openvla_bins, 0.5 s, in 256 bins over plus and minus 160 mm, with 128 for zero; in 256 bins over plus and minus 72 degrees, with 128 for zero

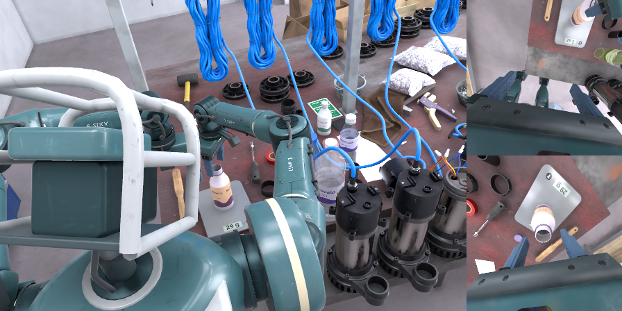R -55 27 1191, 6 73 68, -39 65 -65, 64. L -141 62 931, 13 75 65, 97 -24 8, 110. Camera 992, -13 -75 -65

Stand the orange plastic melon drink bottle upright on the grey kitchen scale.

125 88 73 128 128 128 236 128 128 128 128 128 128 255
